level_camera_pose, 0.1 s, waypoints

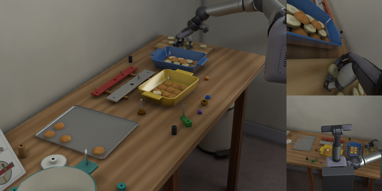R 170 810 1876, 0 100 0, -99 0 -11, 19, tips 14 16 91, 14 60 91, 6 36 60, -8 34 53. Base. Camera 822, -1 49 87, 100 3 0
R543703719500600500401500489019t500500500i500500500m500500500r500500500 B500500500

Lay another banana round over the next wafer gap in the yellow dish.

R543701719500600500401500488019t500501500i500499500m500500501r500500501 B500499500
